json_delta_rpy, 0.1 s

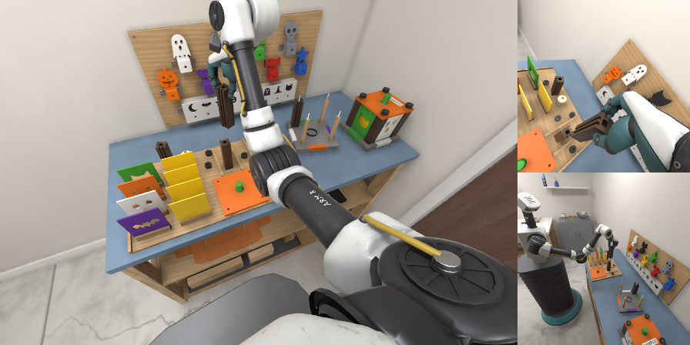R 617 -229 320, 1 0 -100, 92 39 1, 27, tips 16 25 124, 24 67 125, 6 66 125, -10 43 56, -22 42 51. Base. Head -29 49. Camera 79 -40 641, 55 -31 -77, -48 -88 2

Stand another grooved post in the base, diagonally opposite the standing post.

{"arm": {"position": {"x": -5.0, "y": -24.0, "z": 0.1}, "rotation": {"roll": -0.1, "pitch": 0.1, "yaw": -2.2}, "grip": 0.12}}
